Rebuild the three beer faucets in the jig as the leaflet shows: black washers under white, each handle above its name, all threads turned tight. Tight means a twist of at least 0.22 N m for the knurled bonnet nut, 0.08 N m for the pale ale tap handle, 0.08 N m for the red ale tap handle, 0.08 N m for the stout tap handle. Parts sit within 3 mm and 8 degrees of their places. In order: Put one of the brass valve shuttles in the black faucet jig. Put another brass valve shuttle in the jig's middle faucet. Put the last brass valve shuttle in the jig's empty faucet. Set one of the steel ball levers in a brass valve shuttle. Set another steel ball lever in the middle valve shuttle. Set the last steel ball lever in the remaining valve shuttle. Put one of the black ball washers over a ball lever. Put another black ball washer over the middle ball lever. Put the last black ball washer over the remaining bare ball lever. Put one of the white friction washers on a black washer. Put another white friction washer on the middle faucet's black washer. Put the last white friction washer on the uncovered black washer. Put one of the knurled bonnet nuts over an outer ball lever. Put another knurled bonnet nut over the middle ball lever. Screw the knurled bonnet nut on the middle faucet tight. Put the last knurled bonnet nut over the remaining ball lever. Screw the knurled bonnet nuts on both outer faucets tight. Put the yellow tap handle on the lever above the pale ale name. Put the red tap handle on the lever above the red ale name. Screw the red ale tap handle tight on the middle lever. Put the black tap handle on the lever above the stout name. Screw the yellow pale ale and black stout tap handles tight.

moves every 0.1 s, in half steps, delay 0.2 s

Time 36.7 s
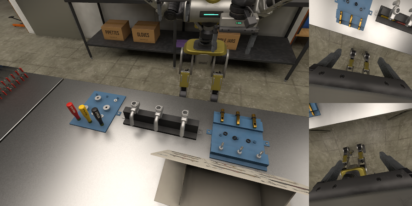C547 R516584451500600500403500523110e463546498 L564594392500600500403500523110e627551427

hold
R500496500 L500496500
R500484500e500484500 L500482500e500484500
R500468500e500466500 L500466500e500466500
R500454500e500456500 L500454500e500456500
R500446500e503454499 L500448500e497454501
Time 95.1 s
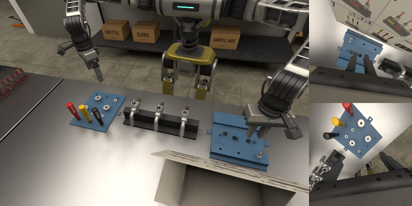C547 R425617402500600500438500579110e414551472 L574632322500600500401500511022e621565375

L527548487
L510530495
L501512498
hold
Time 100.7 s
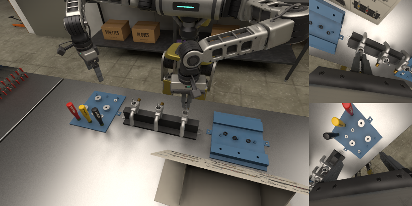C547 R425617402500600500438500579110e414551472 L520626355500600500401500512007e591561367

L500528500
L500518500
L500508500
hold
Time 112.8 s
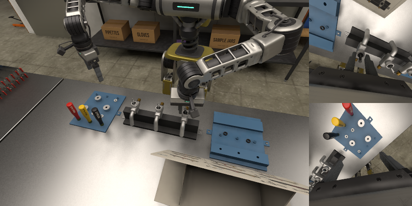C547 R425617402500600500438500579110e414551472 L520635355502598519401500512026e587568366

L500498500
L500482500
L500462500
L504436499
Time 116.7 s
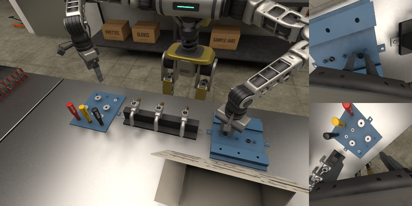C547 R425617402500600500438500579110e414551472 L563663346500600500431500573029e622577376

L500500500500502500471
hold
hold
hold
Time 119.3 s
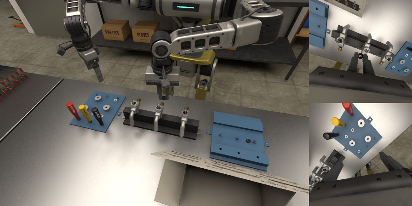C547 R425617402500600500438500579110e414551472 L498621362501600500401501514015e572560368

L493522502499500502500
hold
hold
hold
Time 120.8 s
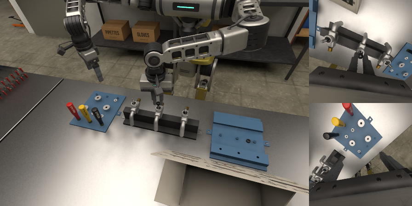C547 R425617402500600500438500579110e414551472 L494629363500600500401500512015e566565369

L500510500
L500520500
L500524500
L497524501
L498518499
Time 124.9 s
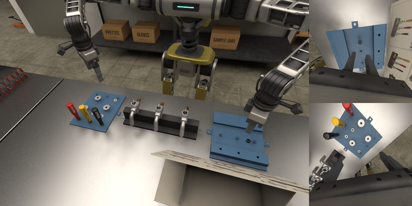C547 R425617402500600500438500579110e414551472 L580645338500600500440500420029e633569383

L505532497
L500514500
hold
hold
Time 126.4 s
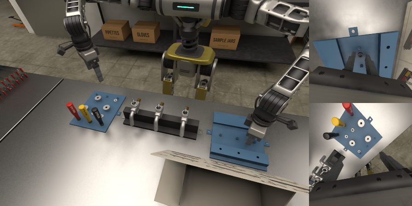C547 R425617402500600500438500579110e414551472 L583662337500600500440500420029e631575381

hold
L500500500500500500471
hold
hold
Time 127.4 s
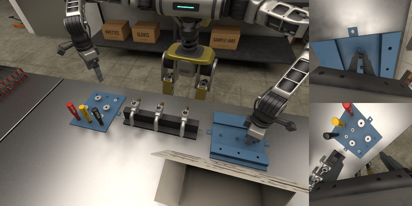C547 R425617402500600500438500579110e414551472 L583663337500600500440500420015e630576381

L477418507e506468502
L459414512
L442420518
L429432520501508498500
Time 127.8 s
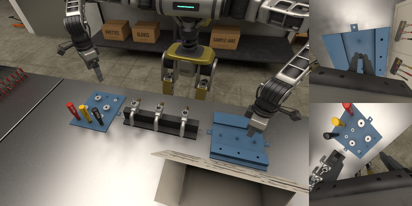C547 R425617402500600500438500579110e414551472 L580648338500600500440500420015e632571382

L424444523502516501500
L417454525502526501500
L413462525500532500500
L408468528500534500500e435482467
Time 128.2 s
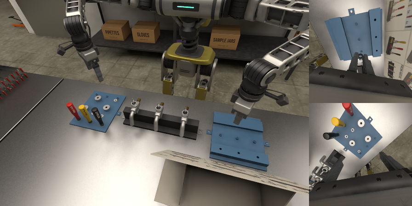C547 R425617402500600500438500579110e414551472 L564634342500600500434500425015e627567379

L403474529500534500500e432478471
L401478530500532500500
L401484530500530500500
L399488530499530502500
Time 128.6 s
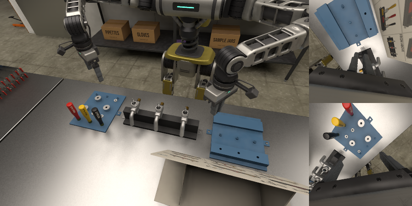C547 R425617402500600500438500579110e414551472 L544627348501600500417501445015e614563372

L399490530499528502500
L399490530500526500500
L399492530500526500500
L399492530499526502500
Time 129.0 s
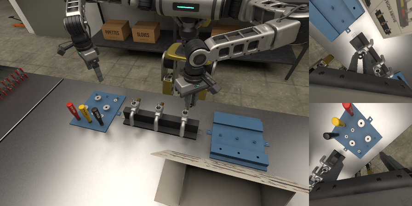C547 R425617402500600500438500579110e414551472 L522624355501600500407501464015e595561367

L399492530499526502500
L401492530500526500500e400496517
L401492530500526500500e404496525
L399492530499528502500e402500533
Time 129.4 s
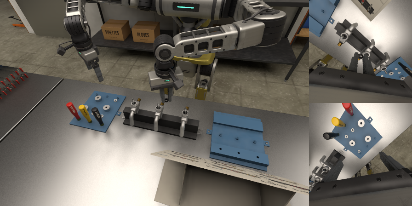C547 R425617402500600500438500579110e414551472 L500622361501600500401501483015e574561368

L399496530499528502500
L408504528499526502500
L420512523499522502500
L445522515499514502500
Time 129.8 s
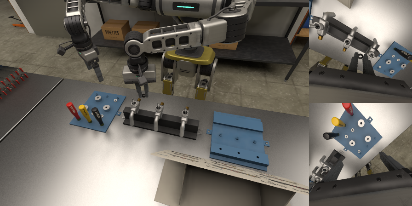C547 R425617402500600500438500579110e414551472 L478621368501600500400501504015e552562375

L473528506
L492520500
L498506499
hold
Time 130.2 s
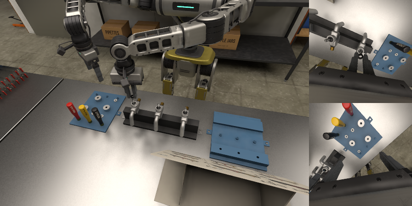C547 R425617402500600500438500579110e414551472 L468625371500600500401500512015e539566383

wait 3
L500500500
hold
hold
L500506500
L499512502
L499516502
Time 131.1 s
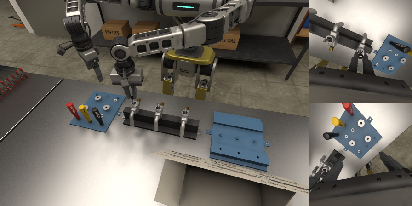C547 R425617402500600500438500579110e414551472 L468626371500600500401500512015e539566383

L500514500
hold
hold
hold
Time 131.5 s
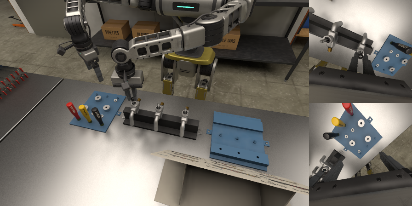C547 R425617402500600500438500579110e414551472 L468629371500600500401500512015e539568383

L500510500
L500520500
L500526500
L500524500
L500518500
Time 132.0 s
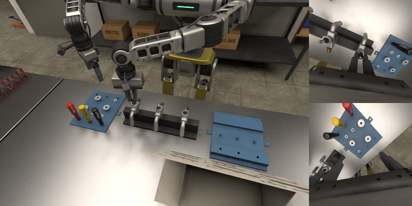C547 R425617402500600500438500579110e414551472 L468631371500600500401500512015e539569383

L500512500
L500506500
hold
hold
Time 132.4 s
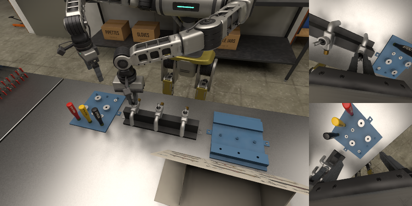C547 R425617402500600500438500579110e414551472 L468635371500600500401500512015e538571383

R516510503500500500460 L500500500500500500511
R531524508500500500460 L500498500
R539552510500500500460 L500482500
R539578510502500501460 L502460501500500500514
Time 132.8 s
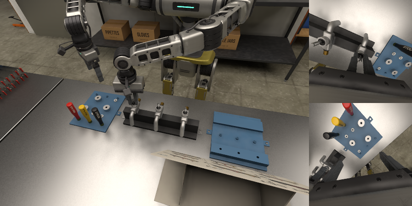C547 R426618402500600500438500579109e414551472 L468636371500600500401500512026e538571383

R531596508502500501461 L520444498
R522602505 L540438493
R514600502e498546479 L568446490
R508592502 L590458488
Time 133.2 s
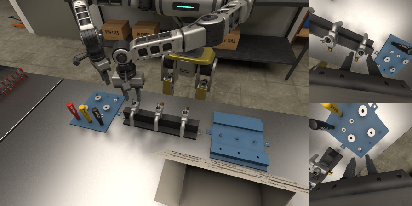C547 R433630404500600501438499579030e413556469 L468630371500600500401500512040e541567381

R504570501 L603468486
R500546500 L607474487
R500524500 L609478487
L607478485501500498500
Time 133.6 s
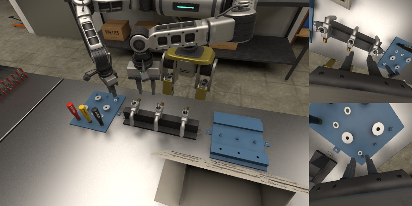C547 R436653404500600501438499579030e413564464 L487618368499600500401500512040e560560372

L607478485e601482491
L607478485
L607478485
L607478485
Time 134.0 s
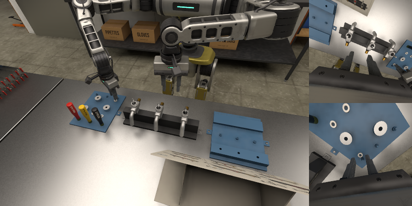C547 R436656404500600501438499579030e413566463 L507614366499600499401500512040e583556367

L605478486
L607480487
L607484485
L608488483e592508541
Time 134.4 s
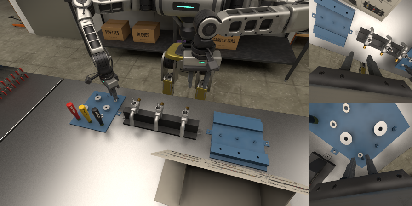C547 R436656404500600501438500579030e413566463 L530609362500600499401500512040e605556370

L608496483e590508549
L605508486
L592530487
L574550489
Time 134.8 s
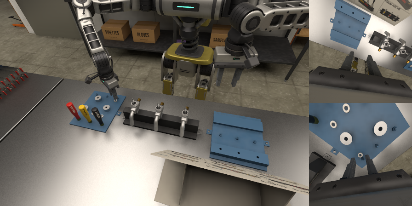C547 R436656404500600501438500579030e413566463 L554605359500600500401500512040e626558379

L544552495
L518542497
L504522499
hold
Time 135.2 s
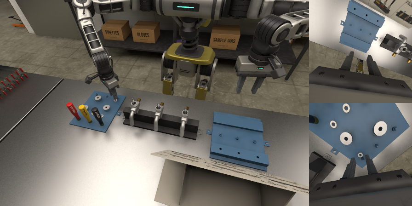C547 R436656404500600501438500579030e413566463 L573614357500600500401500512040e638564388

L500500500
hold
hold
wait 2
R500510500
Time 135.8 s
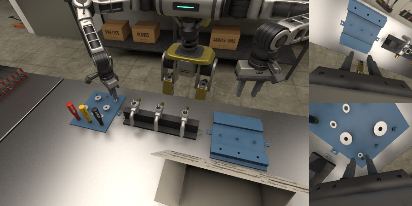C547 R436656404500600501438500579030e413566463 L573617357500600500401500512040e638565388

R501520498
R501528498
R500530500
R500524500498500499500
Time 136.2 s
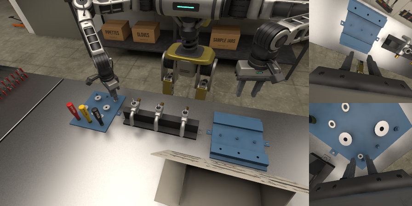C547 R436659404500600501438499579030e414567462 L573617357500600500401500512040e638565388

R500516500
hold
hold
R500500500500500500470
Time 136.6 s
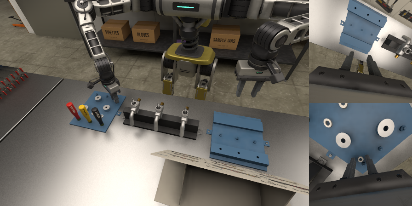C547 R436663404500600500438500579030e414569461 L573617357500600500401500512040e638564388

hold
hold
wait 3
R500484500
R505464497
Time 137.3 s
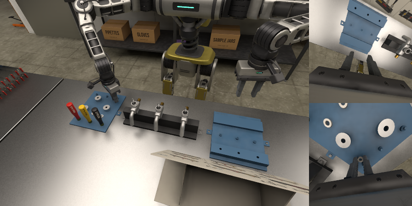C547 R436663404500600500438500579016e414569461 L573617357500600500401500512040e638565388

R521444488
R538434478
R556434467
R569442460e524468451
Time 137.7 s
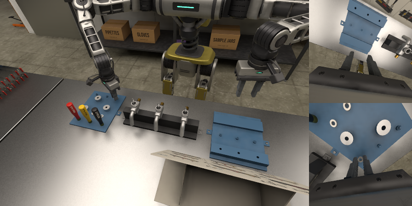C547 R437658403500600500438500579016e414566462 L573617357500600500401500512040e638565388

R576452457
R581458454
R584462453
R584466453
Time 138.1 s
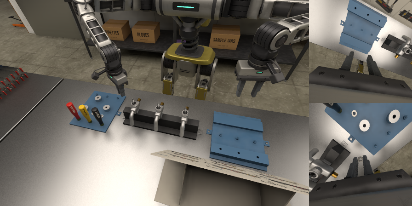C547 R452643395500600500438500579016e418560452 L573617357500600500401500512040e638564388

R582468452
R584466453e556482440
R584466453
R584466453
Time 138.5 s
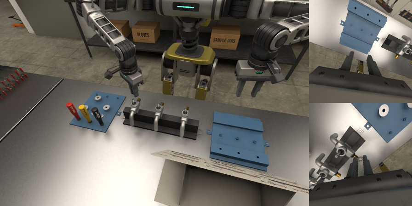C547 R470635384500600500438500579016e428557439 L573617357500600500401500512040e638564388

R582466452
R582468452
R584468453
R584468453
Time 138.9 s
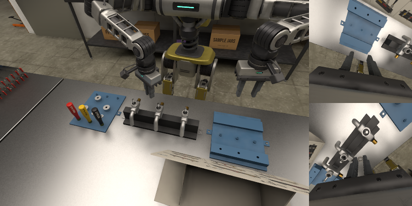C547 R488628374500600500438500579016e442555426 L573617357500600500401500512040e638564388

R584472451
R584482451
R578500457
R563518465
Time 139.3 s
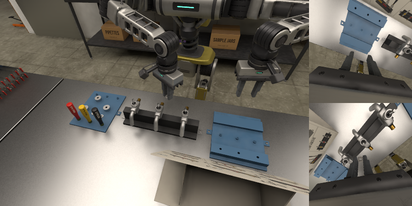C547 R506621364500600500438500579016e460555417 L573617357500600500401500512040e638564388

R539528476
R516530488
R503520497
hold
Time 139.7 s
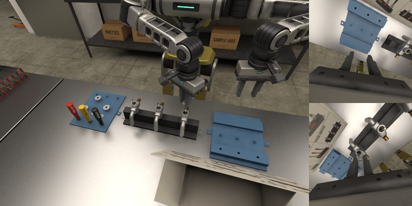C547 R520624356500600501438500579016e476560412 L573617357500600500401500512040e638564388

hold
hold
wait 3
R499506497
R499510496
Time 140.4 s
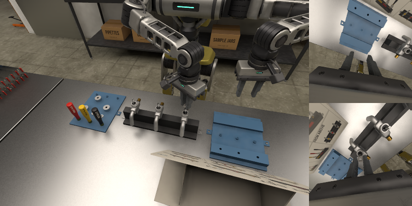C547 R521626356500600500438500579016e477561412 L573617357500600500401500512040e638564388

R499514497
R500512500
R500508500
hold
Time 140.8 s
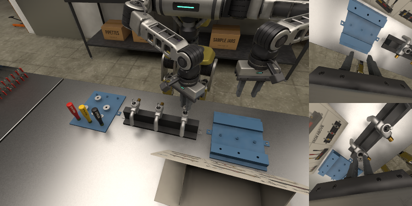C547 R520628355500600500438500579016e477562412 L573617357500600500401500512040e638564388

hold
hold
R500510500
R500520500
R500524500
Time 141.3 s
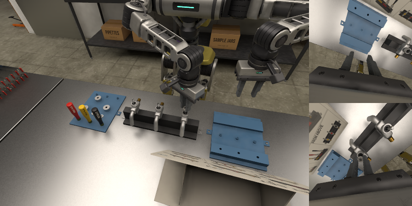C547 R520629355500600500438500579016e477563412 L573617357500600500401500512040e638564388

R500522500
R500518500
R500514500
hold
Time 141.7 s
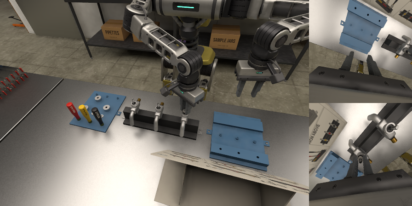C547 R520634355500600500438500579016e477565412 L573617357500600500401500512040e638564388

R500502500
hold
hold
R500500500500500500510
hold
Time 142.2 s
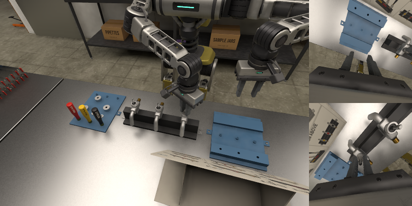C547 R521635355500600500438500579016e478566412 L573617357500600500401500512040e638564388

hold
hold
R500490500
R500474500
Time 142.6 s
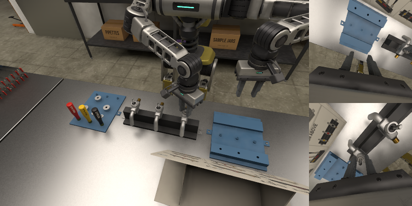C547 R521635355500600500438500579026e478566412 L573617357500600500401500512040e638564388

R496448501e497464501
R491424503
R475416507
R452420512
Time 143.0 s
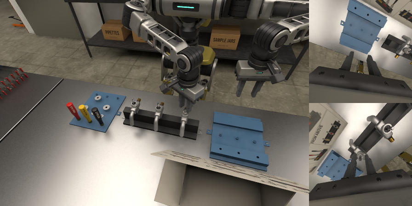C547 R520630355500600500438500579026e477563412 L573617357500600500401500512040e638564388

R428438517499498502503
R409464522496494505500
R401488524494490506500
R398506525494488506500
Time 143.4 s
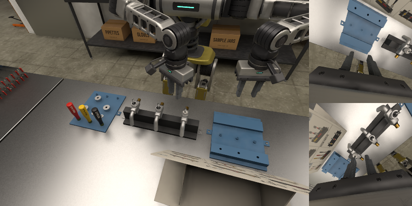C547 R508612358499600499437500578029e467552416 L573617357500600500401500512040e638564388

R398518525493488508500
R399524523493488508500
R401528524494490506500e431500546
R402534524494490506500
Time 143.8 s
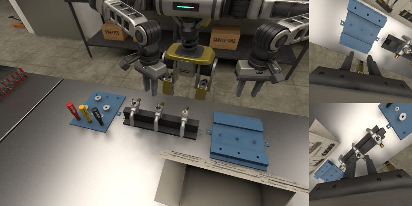C547 R486614364494600493431501572029e448549424 L573617357500600500401500512040e638564388

R405536523494490506500
R405540523494492505500
R405540523494492505500
R405540523494492506500
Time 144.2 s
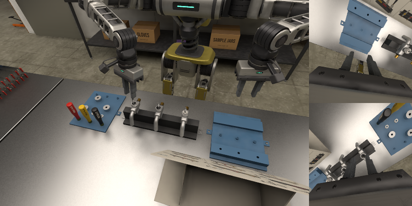C547 R465621369490599487425501567029e434551434 L573617357500600500401500512040e638564388

R406538521494492506500
R405538523496492505500e464518550
R405540523494492505500e468516549
R406542521494492506500
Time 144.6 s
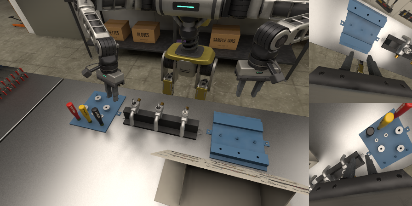C547 R446629373488598482422501562029e423556446 L573617357500600500401500512040e638564388

R409546522494490506500
R411550523494488506500
R419556519494492506500
R433564515494496505500
